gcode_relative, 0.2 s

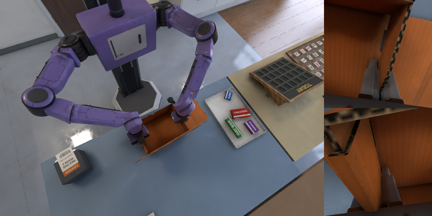R 563 -187 20, 37 -4 -93, 4 100 -3, 15. L 552 56 18, 2 0 -100, 4 100 0, 6. Base. Camera 703 -188 835, -30 23 -93, 53 85 4

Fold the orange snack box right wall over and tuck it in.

T1 G91 G1 X0.0 Y0.0 Z0.0 A0.0 B0.0 C0.0 S13.5
T2 G91 G1 X0.0 Y0.0 Z0.0 A0.0 B0.0 C0.0 S0.5
